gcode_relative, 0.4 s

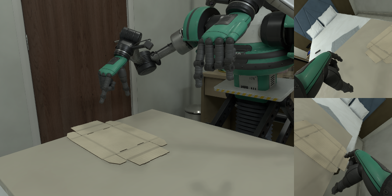R 527 -227 91, 0 0 -100, 100 9 0, 72, tips 15 -12 123, 15 106 124, 6 43 75, -10 40 66, -22 39 60. L 557 190 208, 0 0 -100, -100 9 0, 59, tips 15 4 125, 15 -97 125, 6 -43 75, -10 -40 66, -22 -39 60. Base. Camera 1052 521 319, -65 -72 -25, -74 67 -3

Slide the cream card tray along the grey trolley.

T1 G91 G1 X38.6 Y23.5 Z-12.5 A0.1 B0.2 C20.0 S71.4
T2 G91 G1 X-81.6 Y-56.2 Z-34.8 A1.2 B1.3 C-19.9 S42.4
T2 M100 (thumb) 0.1 -6.7 -0.2
T2 M100 (index) 0.1 8.7 -0.1
